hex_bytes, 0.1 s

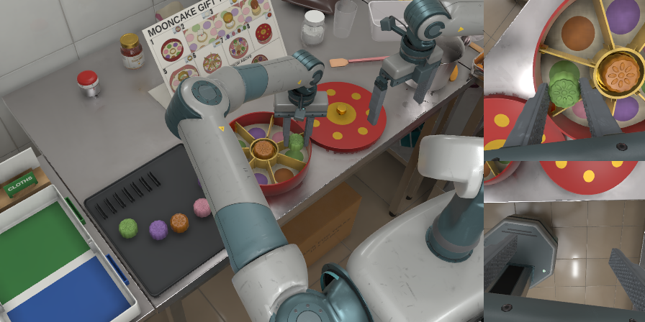R 361 911 842, 0 100 0, 87 0 49, 128. L 140 1083 883, 0 100 0, -100 0 -1, 42. Camera 1159, 0 80 60, 100 0 0

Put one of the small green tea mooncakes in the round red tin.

8008008008008008000008007FA87580080280EB2D
